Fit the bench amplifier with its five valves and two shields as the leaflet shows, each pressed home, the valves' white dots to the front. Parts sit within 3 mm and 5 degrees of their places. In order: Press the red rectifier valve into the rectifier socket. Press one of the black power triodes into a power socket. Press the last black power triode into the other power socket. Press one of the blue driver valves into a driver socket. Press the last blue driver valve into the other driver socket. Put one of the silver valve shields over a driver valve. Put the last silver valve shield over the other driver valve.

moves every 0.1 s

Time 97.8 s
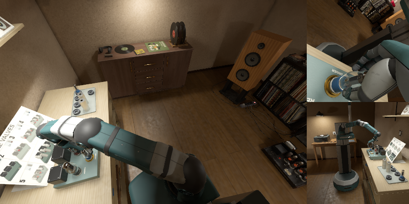C549 R403688312499599484600500490040t516518624i522573625m504573626e450596295

Rt499500500
R501497500
R501487500
R500474500500499501500
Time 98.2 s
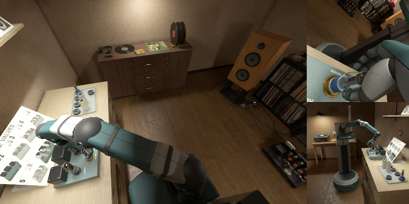C549 R403686312499599484600500490043t515518624i521575625m504576626e451594295

R500457499498497502500
R498446496496493505500t500497500i500503500m500503500
R494450490491482511500
R491461484487472516500
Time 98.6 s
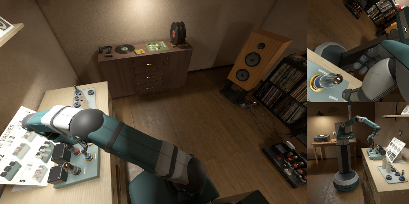C549 R401666310492597477600509504046t515516624i522578625m504578626e456579293

R488474481487467518500
R487484480488466519500
R486491479490465518500
R485494478491463517500
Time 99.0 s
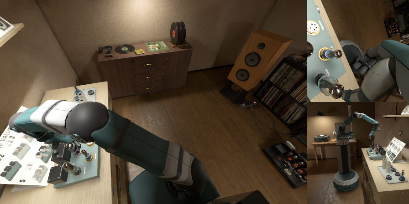C549 R395657300485587453580539547048t515515624i522578625m504579626e463566287

R484498478493462517500
R483501477494462516500
R483502477496462516500
R483503476498462516500
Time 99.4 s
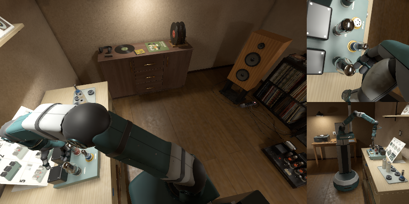C549 R388657289496580440531558575048t515515624i522578625m504579626e465562283

R484504476499461515500
R484505475501461514500
R483506475502461514500
R484506474504461514500
